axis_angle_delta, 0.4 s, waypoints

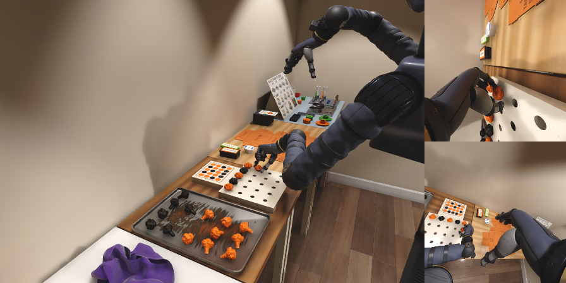R 440 34 476, 0 0 -100, 100 0 0, 96, tips 15 -12 123, 21 106 124, 4 106 125, -13 107 122, -28 104 102. L 553 88 46, 17 57 -80, -95 30 1, 24, tips 15 -20 124, 15 -73 125, 7 -45 63, -10 -43 56, -22 -42 51. Base. Camera -187 1017 673, 69 -60 -40, -66 -75 1

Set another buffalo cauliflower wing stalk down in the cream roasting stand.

right position: 0.1 0.0 -0.1
left position: -0.2 0.1 0.4; rotation: -0.91 -0.18 0.37 0.9; gripper: 3.0; thumb: 0.0 0.4 0.0; index: 0.0 -0.5 0.0; middle: 0.0 0.1 0.9; ring: 0.0 0.2 0.7; little: 0.1 0.2 0.6
base: 0.0 0.0 0.0
